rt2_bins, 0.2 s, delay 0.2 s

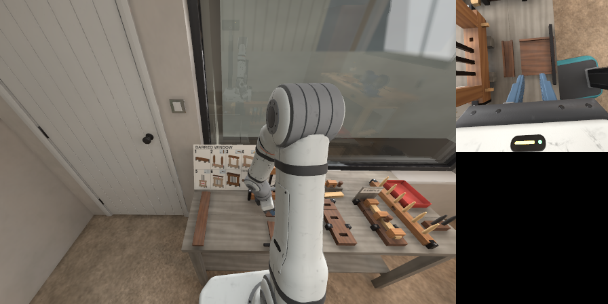R 392 -100 964, -4 -44 -89, -99 10 -1, 28. Base. Camera 10 141 1613, 78 -8 -62, -10 -100 0

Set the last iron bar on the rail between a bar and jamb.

0 111 146 101 109 129 127 191 128 128 128
